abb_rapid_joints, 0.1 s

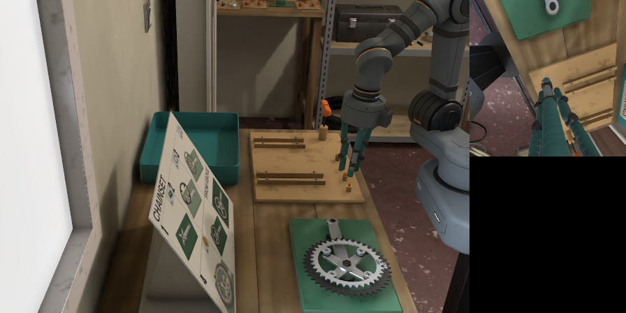R joints 72 -92 -5 133 -17 57 -109, 326 -80 94, 6 -1 -100, 90 43 5, 26. Torso joints 680. Base. Camera 652 1112 799, -2 -87 -49, -100 1 2
MoveAbsJ [72.5,-92.3,-4.8,133.4,-17.3,56.8,-109.1], vmax, fine, tool0;
g_MoveTo 26.0;
Set_torso [680.3];
Set_base [0.0,0.0,0.0];

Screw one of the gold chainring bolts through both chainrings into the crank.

MoveAbsJ [73.8,-89.2,-0.5,135.8,-13.2,52.1,-115.9], vmax, fine, tool0;
Set_base [0.0,-0.2,0.0];
